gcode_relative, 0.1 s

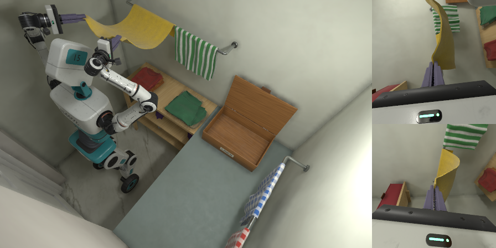R 320 -118 1551, 90 40 -19, -20 0 -98, 3. L 320 145 1552, 90 -39 -19, -21 0 -98, 3. Base. Camera -247 -922 2303, 43 27 -86, 60 -80 5

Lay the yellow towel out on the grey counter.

T1 G91 G1 X0.0 Y0.0 Z0.0 A0.0 B0.0 C0.0 S5.1
T2 G91 G1 X0.0 Y0.0 Z0.0 A0.0 B0.0 C0.0 S0.0
M100 (base) -4.9 0.0 0.0
